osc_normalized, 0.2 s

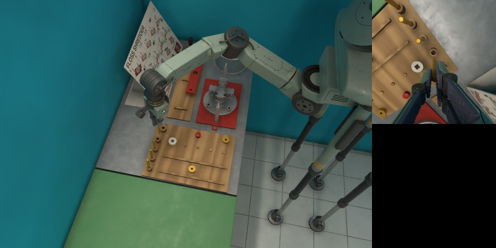R 786 185 945, 0 0 -100, 79 -61 0, 7. Base. Camera 534 832 2009, 11 -52 -84, -98 -21 0

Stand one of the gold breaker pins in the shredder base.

[-0.122, -0.205, 0.065, 0.000, 0.000, 0.000, 1.00, 0.000, 0.000, 0.000]
